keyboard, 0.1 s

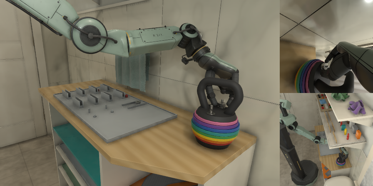R 281 210 611, -4 88 -47, 100 0 -9, 16, tips 20 32 149, 20 81 150, 8 52 90, -13 48 80. Base. Camera 345, 0 29 96, 100 -1 0

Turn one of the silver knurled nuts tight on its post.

> a5 w11 thumb 1 -1 0
